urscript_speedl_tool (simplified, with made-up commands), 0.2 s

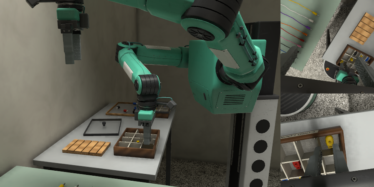R 23 361 808, 0 100 0, -19 0 -98, 21. L -181 45 642, 0 100 0, -10 0 99, 110. Camera 419, 0 22 97, 100 1 0

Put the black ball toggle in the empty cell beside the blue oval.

right: speedl(in_tool([-0.051, -0.154, -0.033, 0.00, 0.00, -0.11]), a=5)
right: rq_move(206)
left: speedl(in_tool([0.000, 0.000, 0.000, 0.00, 0.00, 0.00]), a=5)
left: rq_move(0)
